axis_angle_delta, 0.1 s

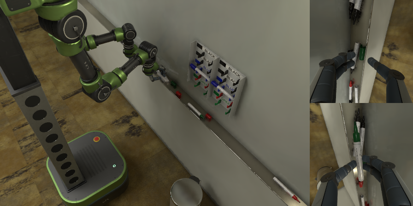R 560 -118 66, 62 -1 -79, 79 0 62, 11, tips 0 -19 145, 12 9 147, -12 9 147. L 551 93 47, 54 0 -84, -84 0 -54, 29, tips 0 24 145, 12 -22 146, -12 -23 147. Base. Camera -121 -1077 1153, 36 55 -75, 82 -57 -2

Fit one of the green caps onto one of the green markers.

right position: 0.0 0.0 0.0; gripper: 0.0; thumb: 0.0 0.7 -0.2; index: 0.0 -0.7 -0.3; middle: 0.0 -0.6 -0.3
left position: 0.3 0.0 -0.7; rotation: 0.00 1.00 0.00 3.3; gripper: 2.9; thumb: 0.0 0.0 0.0; index: 0.0 0.0 0.0; middle: 0.0 0.1 0.0
base: 0.0 0.0 0.0
